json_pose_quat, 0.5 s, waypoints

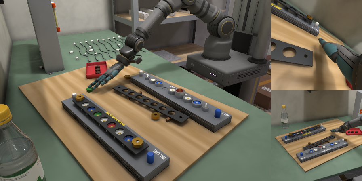R 668 44 6, 10 19 -98, 99 -14 7, 27, tips 47 87 63, 23 119 83, 4 133 80. Base. Camera 909 783 411, -38 -80 -47, -90 44 -3
{"arm": {"position": [0.668, 0.044, 0.006], "rotation": [0.041, -0.746, -0.656, -0.102], "gripper": 0.027, "thumb": [0.047, 0.087, 0.063], "index": [0.023, 0.119, 0.083], "middle": [0.004, 0.133, 0.080]}, "base": [0.000, 0.000, 0.000]}

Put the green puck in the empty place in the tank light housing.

{"arm": {"position": [0.630, 0.043, 0.007], "rotation": [0.071, -0.748, -0.657, -0.067], "gripper": 0.011, "thumb": [0.046, 0.087, 0.063], "index": [0.022, 0.121, 0.080], "middle": [0.002, 0.123, 0.091]}}
